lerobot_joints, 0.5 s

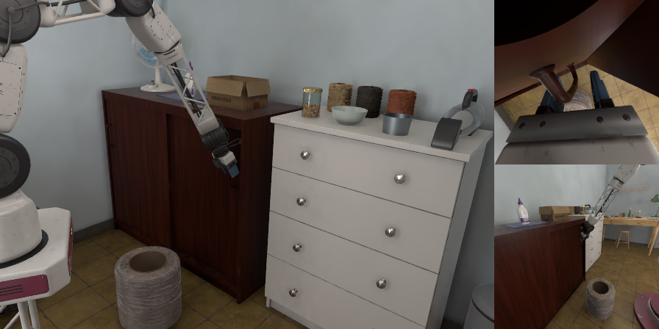R joints -31 14 55 77 -52 11 68, 794 434 664, 46 10 -88, 22 -98 0, 44. Camera 267 -981 1212, 37 87 -32, 92 -38 3
{"j1.pos": -31.1, "j2.pos": 14.1, "j3.pos": 55.4, "j4.pos": 76.8, "j5.pos": -52.5, "j6.pos": 10.9, "j7.pos": 68.2, "grip.pos": 47}

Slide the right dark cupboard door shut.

{"j1.pos": -31.3, "j2.pos": 13.8, "j3.pos": 55.7, "j4.pos": 76.9, "j5.pos": -52.4, "j6.pos": 10.8, "j7.pos": 68.5, "grip.pos": 47}
